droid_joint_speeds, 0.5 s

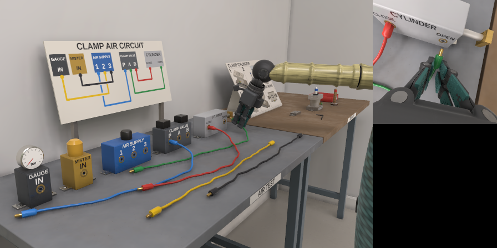R joints 100 70 83 98 84 70 23, 813 -500 52, 40 4 -91, 11 -99 0, 14. Torso joints 517. Camera 52 607 377, 67 -70 -25, -72 -69 0

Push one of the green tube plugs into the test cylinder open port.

[0.05, -0.23, -0.06, -0.32, 0.24, 0.43, -0.15, 1.00, 0.000]
